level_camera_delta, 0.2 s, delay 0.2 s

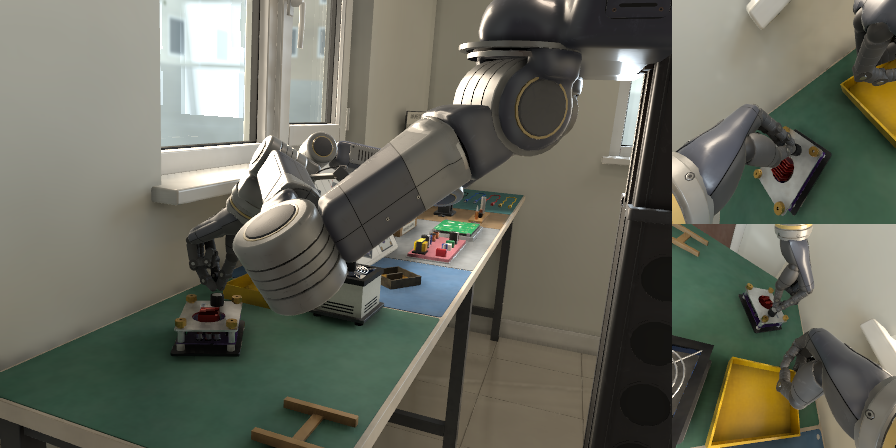R -112 291 1051, -6 100 -7, -69 -9 -71, 0, tips 16 40 106, 19 51 108, 7 44 68, -10 41 60, -21 40 55. L -180 298 896, 0 100 0, 92 0 -38, 0, tips 15 -43 124, 24 -50 126, 6 -50 125, -10 -40 64, -21 -39 58. Base. Camera 386, 1 21 98, 100 -5 0

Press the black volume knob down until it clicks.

R500500500t501501500i500498499m500500500r500500500l500500499 L500502500t501497499i499502499m500501499r500499498l500500498 B500500500
